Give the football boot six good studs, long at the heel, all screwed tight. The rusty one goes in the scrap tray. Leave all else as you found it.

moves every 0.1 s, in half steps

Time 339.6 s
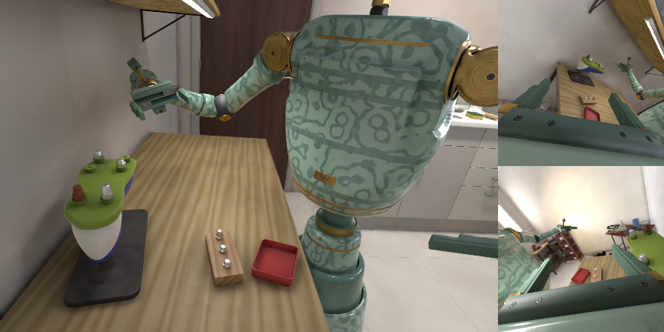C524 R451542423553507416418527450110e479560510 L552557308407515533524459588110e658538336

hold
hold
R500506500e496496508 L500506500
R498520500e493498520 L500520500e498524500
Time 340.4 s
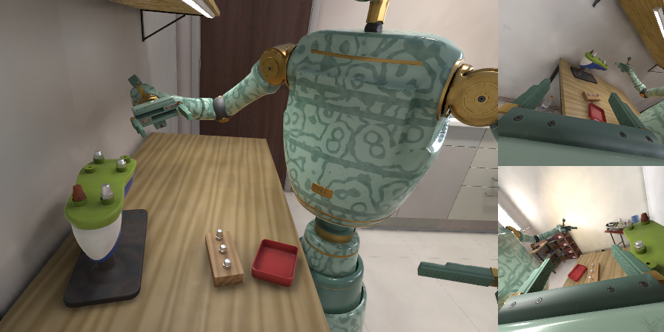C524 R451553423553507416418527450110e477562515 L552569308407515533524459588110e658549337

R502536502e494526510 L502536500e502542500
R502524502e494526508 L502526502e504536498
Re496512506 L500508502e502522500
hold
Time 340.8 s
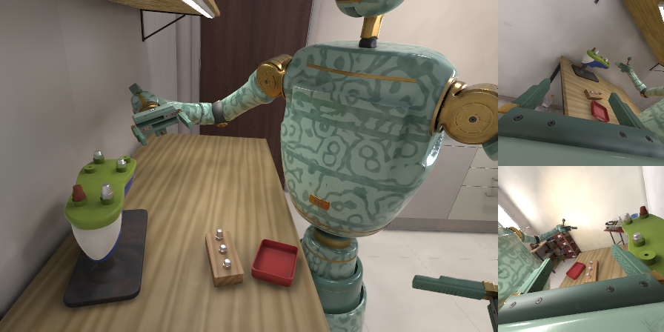C524 R451557423553507416418527450110e476567517 L552573308407515533524459588110e659556337

R502498502
R502502502
hold
hold
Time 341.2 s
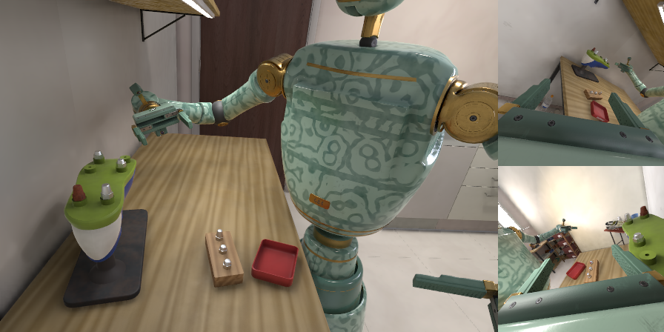C524 R452558423553507416418527450110e476567517 L552573308407515533524459588110e658556337

R502500502
R504500502504500498500
R506500502510502494500
R506500500518504489460
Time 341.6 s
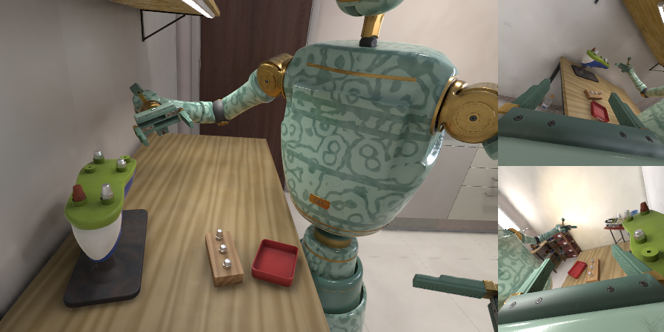C524 R452558423553510416418533453107e476566518 L552573308407515533524459588110e658556337

R506502492527506483460
R505502484539510474460
R501504472553516466464
R496506462562520459500
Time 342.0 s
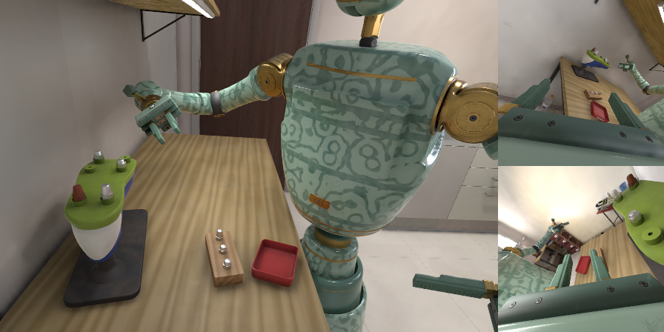C524 R453559419549527417425561475034e472559520 L552573308407515533524459588110e658556337

R494506452570528453500
R492506446572534453500
R490504452562534461500e441406471 L502500500
R488502462551532470500e460470460
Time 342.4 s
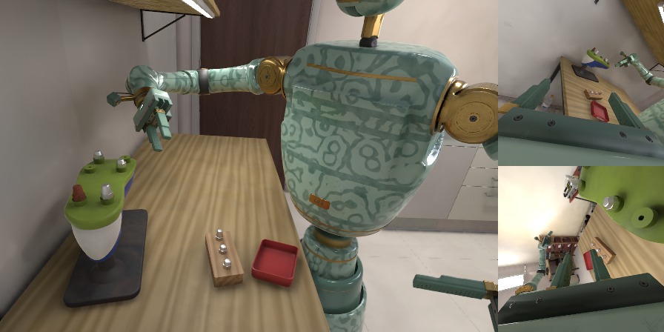C524 R451560408543551426448581526034e459539516 L552573308407515533524459588110e658556337

R488502464545532472500e472526447
R486502457549538470500e467540427
R482502445559548467500e460532408
R477500437565560467500
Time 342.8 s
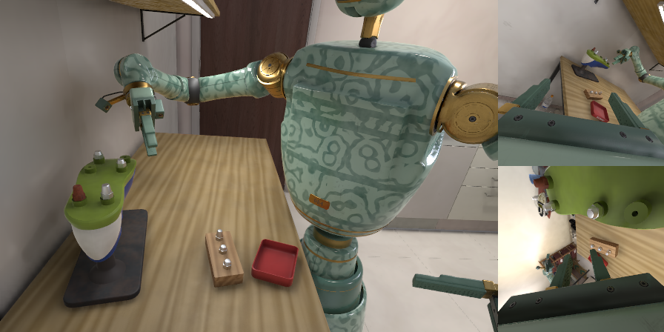C524 R448561399536570438481571568034e452546500 L552573308407515533524459588110e658556337

R473498433567568469500
R467496431565576473500
R463496428563580477500
R459496428559584483500
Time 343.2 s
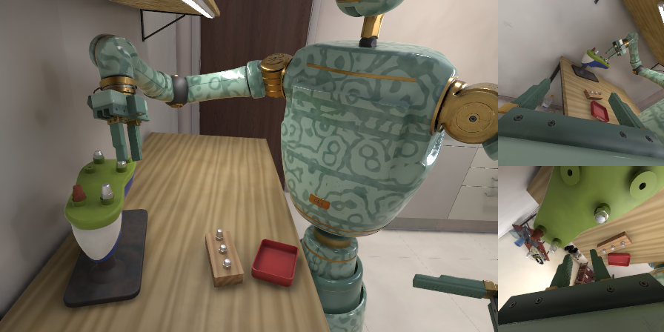C524 R441561384523589461537529588034e444542473 L552573308407515533524459588110e658556337

R459496428556586492500
R459496432550586498500
R461496438542582502500
R464496448534572507500e526434403
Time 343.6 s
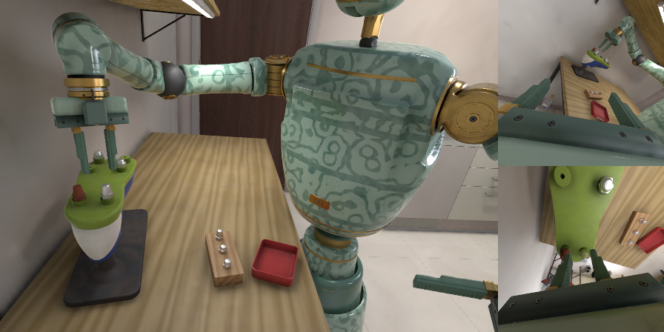C524 R432561369508599486584501555034e446530446 L552573308407515533524459588110e659556337

R468494459526558507500e528436419
R471494471520546507500e533456432
R479498483514532507500e528476451
R485498489508518506500e519480471
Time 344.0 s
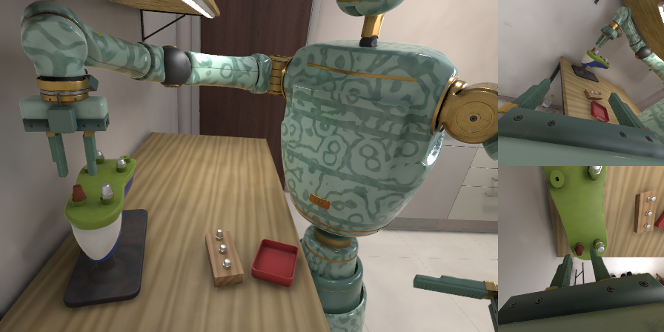C524 R427560364500600499596500527034e452519431 L552573308407515533524459588110e658556337

R492500494502508502500e509486486
R496500498500504502500
hold
hold
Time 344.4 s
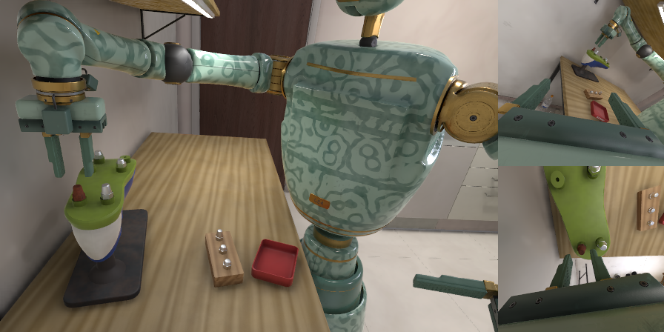C524 R426560363499600500597501524034e453517429 L552573308407515533524459588110e658556337

R500500500
hold
R500500500
R500502500
R502508500500500498500
R502516500
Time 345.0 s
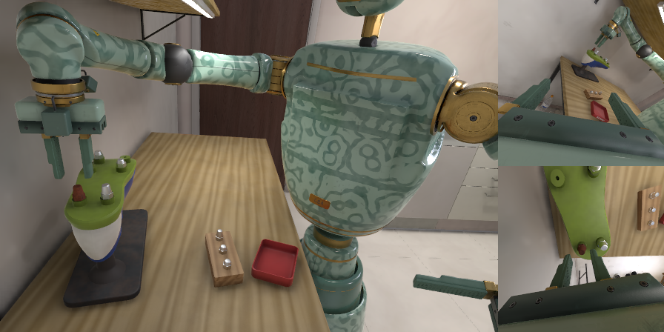C524 R426561363500600500597500524034e453518429 L552573308407515533524459588110e658556337

R502524500
R502532500500498500500
R502534500
R500530500
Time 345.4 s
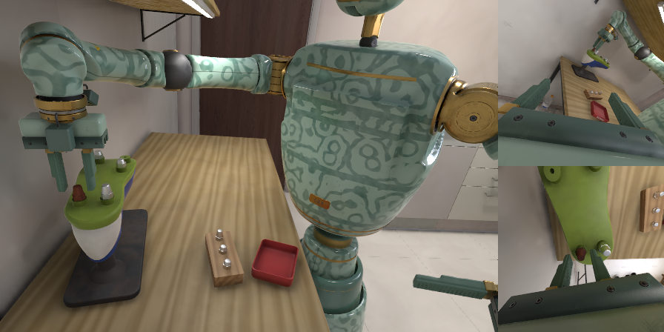C524 R426567363500600500597500525034e453522429 L552573308407515533524459588110e658556337

R500522500
R500512502
hold
R500500502
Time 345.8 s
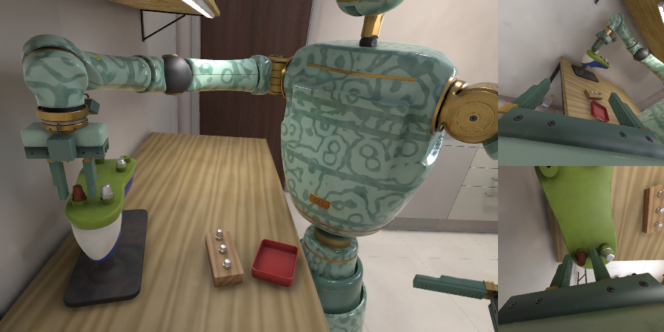C524 R426570363500600500597500525034e453524429 L552573308407515533524459588110e658556337

R500500500500500500466
hold
hold
hold
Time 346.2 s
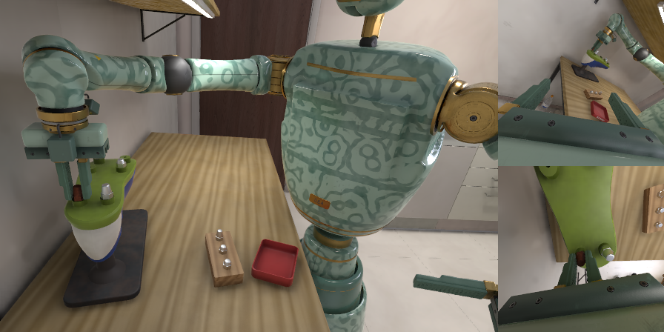C524 R426571363500600500597500525017e453524429 L552573308407515533524459588110e658556337

hold
hold
R500500500498492500500
R500500500498480500500
R500500500500460500500
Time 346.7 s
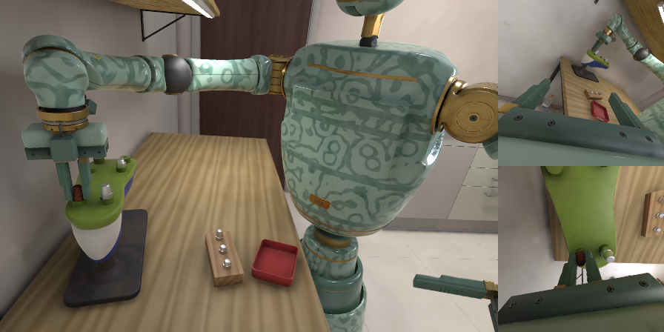C524 R426571363500600500594500535017e453524429 L552573308407515533524459588110e658556337

R500500500500440500500
R500500500500418500500
R500500500500400500500
R500500500500394500500
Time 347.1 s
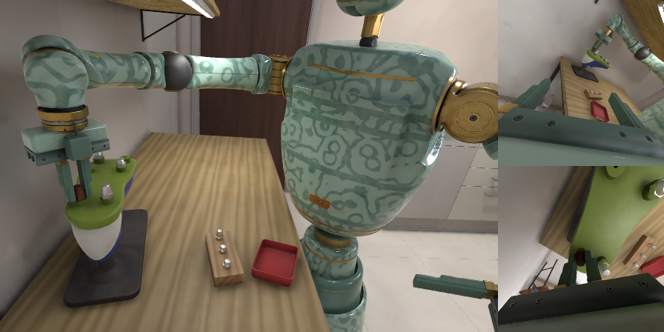C524 R426571363501600500555500584017e453522429 L552573308407515533524459588110e658556337

R500500500500394500500
R500500500500392500500
R500500500500392500500
R500500502500392500500
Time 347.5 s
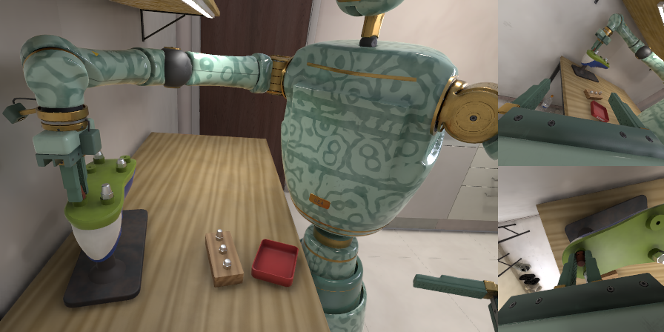C524 R426571363501600500479500598017e453519430 L552573308407515533524459588110e658556337

R500500502500392502500
R500500502500392502500
R500498502500392500500
R500498502500392500500
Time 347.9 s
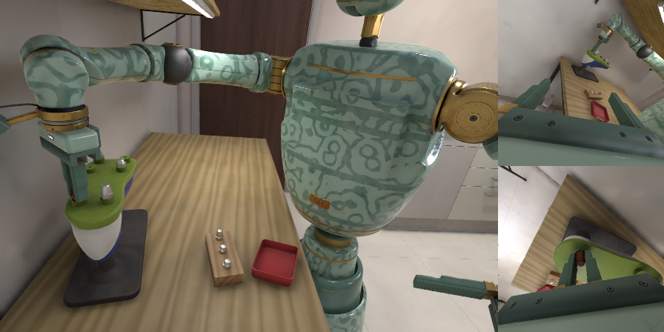C524 R426571363501600500421501561017e453517430 L552573308407515533524459588110e658556337

R500498500500392502500
R498498500500392502500
R498498502500392502500
R498498502500392502500
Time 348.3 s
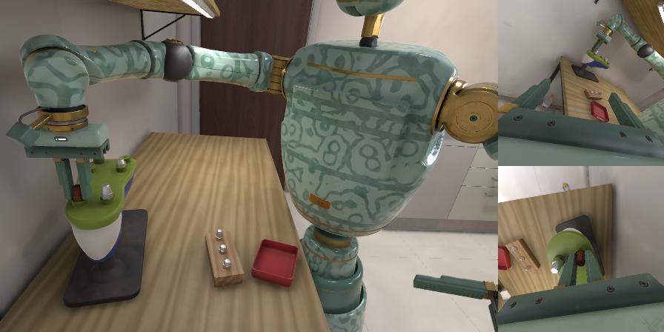C524 R426571363501600500403501476017e453515430 L552573308407515533524459588110e658556337

R498498502500392502500e498500502
R498498500500392502500
R498498500500394500500
R498498500498392502500
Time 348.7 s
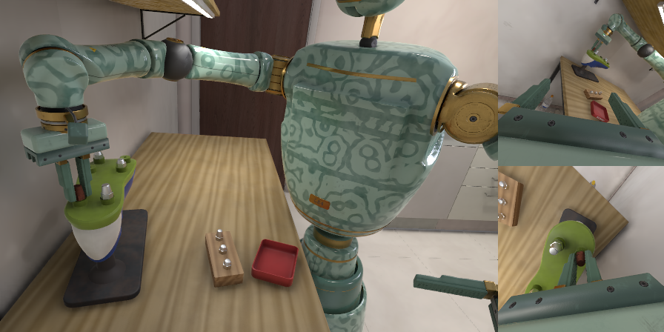C524 R426571363501600500449501414017e453515430 L552573308407515533524459588110e659556337

R498498500498396502500
R498498500500410502500
R498498500500430502500
R498498500498460500500
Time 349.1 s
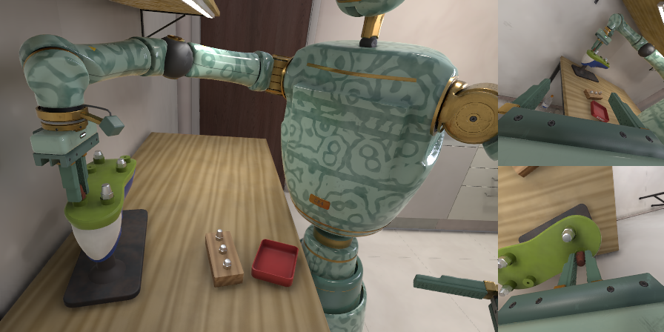C524 R426571363501600500507500400017e453514429 L552573308407515533524459588110e659556337

hold
R498498500500498502500
hold
hold
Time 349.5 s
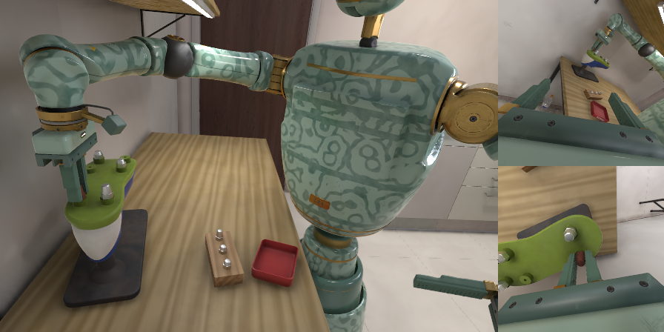C524 R426571363501600500510500401017e453513429 L552573308407515533524459588110e658556337

R500498500498526500510
R500498500498554500500
R502498500500578500500
R502498502500596500500
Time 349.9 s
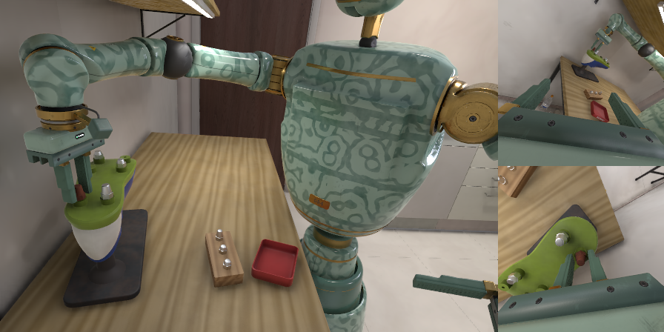C524 R426570363501600500467500406027e453514430 L552573308407515533524459588110e658556337

R502498500500606500500
R500500500500608500500
R500500500500608500500
R500500502500608500500
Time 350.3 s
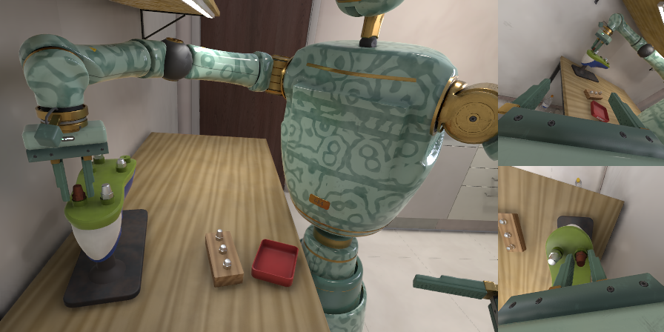C524 R426571363501600500409501458027e453515430 L552573308407515533524459588110e658556337

R500498502498608500500
R500498502498606500500e494516504
R500500502500606500500
R500500500500608500500
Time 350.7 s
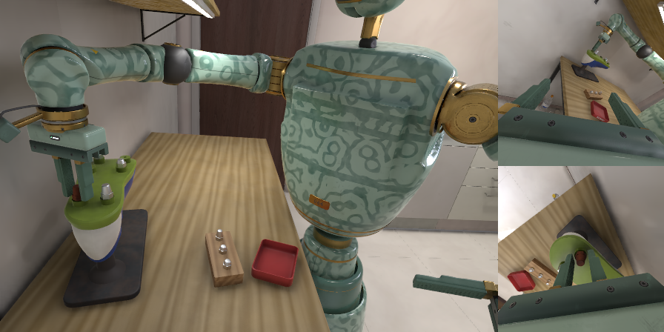C524 R426570363501600500406501535027e452517430 L552573308407515533524459588110e659556337

R500498500500608500500
R502500502500608498500
R500500502500608500500
R500500500500608500500
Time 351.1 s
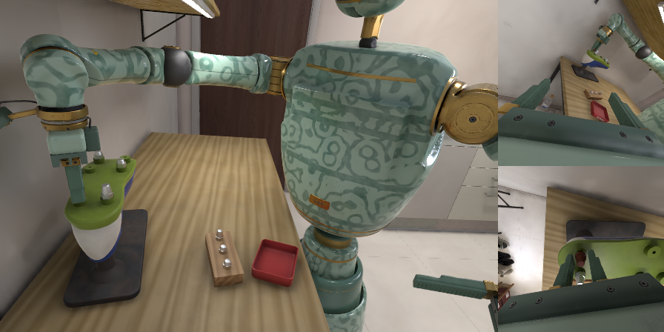C524 R426570363501600500460500592027e452519430 L552573308407515533524459588110e659556337

R500498500500606500500
R502498502500606500500
R500500502500608500500
R500500502500608500500
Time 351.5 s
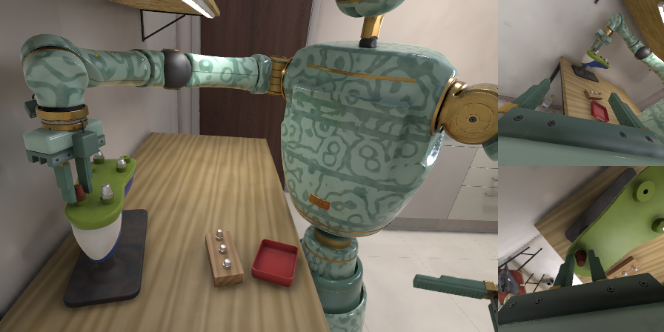C524 R426571363501600500538500593027e452520430 L552573308407515533524459588110e659556337

R500500500500608500500
R502498500500606500500
R502500502500606500500
R500500502498606500500
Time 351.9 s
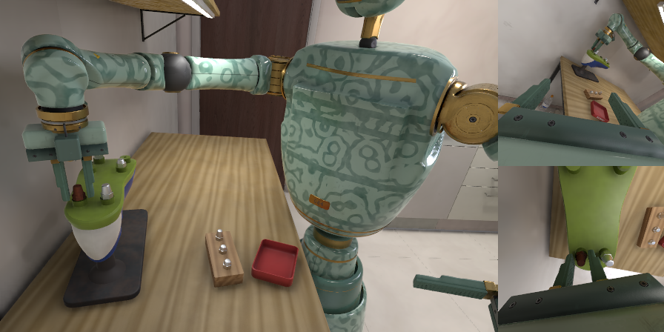C524 R426571363500600500592500538027e453522430 L552573308407515533524459588110e659556337

R500498502498608500500
R500498500500604498500
R500500500500590498500
R500500500500564500473
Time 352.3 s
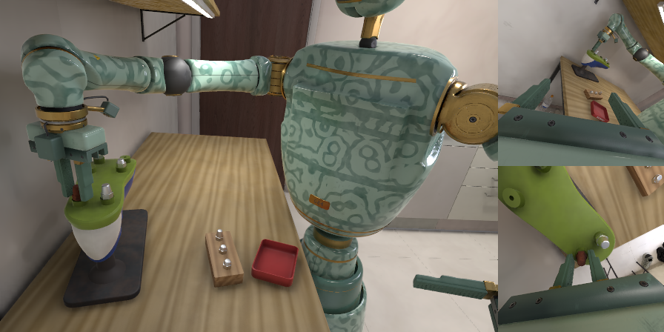C524 R426570363501600500597499475027e453524429 L552573308407515533524459588110e659556337

R500498502500514500500
R500498502500464500500
R500498502500424502500
R500498502500402502500
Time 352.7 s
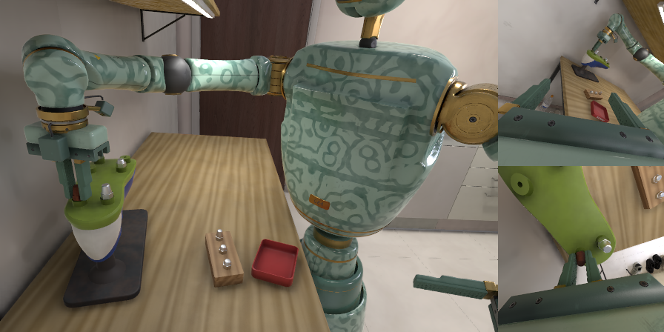C524 R426571363501600500600499501017e452524430 L552573308407515533524459588110e659556337

R500498502500396500500
R500498502500392502500
R500498502500392502500
R500498502500392502500
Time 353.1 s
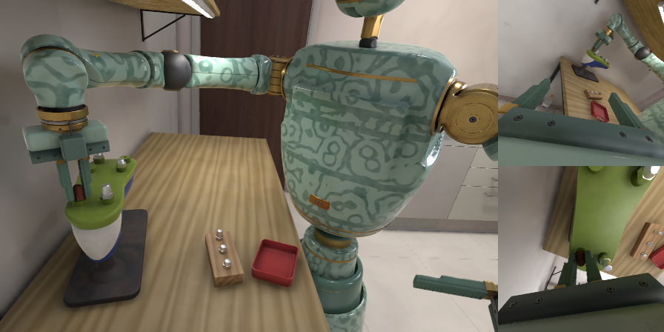C524 R426571363501600500570499572017e452521430 L552573308407515533524459588110e659556337

R498498502500392502500
R498498500500392502500
R498498500500394502500
R498498500500392502500
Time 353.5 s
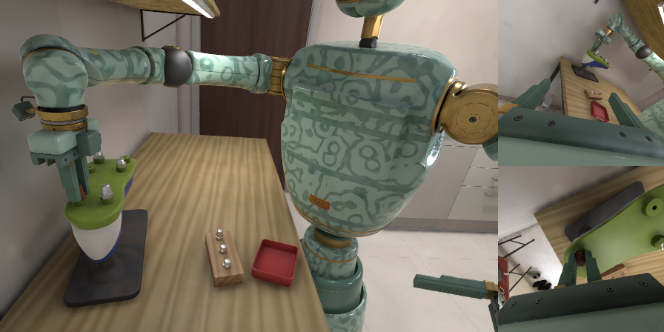C524 R426571363501600500497500600017e453519430 L552573308407515533524459588110e659556337

R498498500498392502500
R498498500498392502500
R498498500500394502500
R500498500500392502500
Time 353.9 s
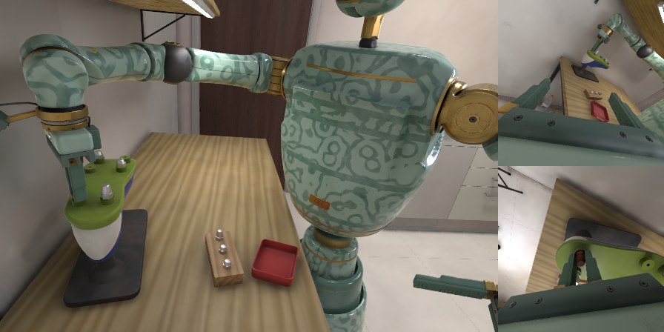C524 R426571363501600501427500568017e453517430 L552573308407515533524459588110e659556337

R500496500498392502500
R500496500498392500500
R500496500498392500500
R500496500498394502500
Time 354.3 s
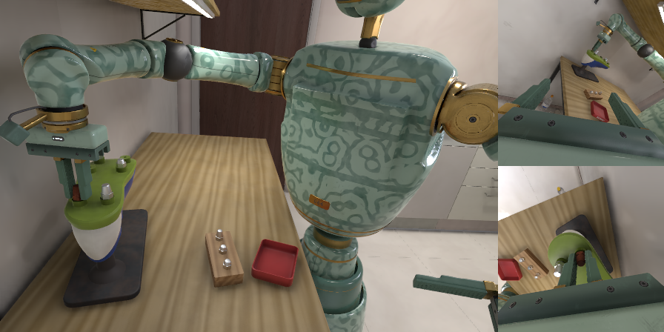C524 R426571363501600500400501495017e453515430 L552573308407515533524459588110e659556337

R500496500500394500500
R500496500500392500500
R500496500498392500500
R500494500498392500500
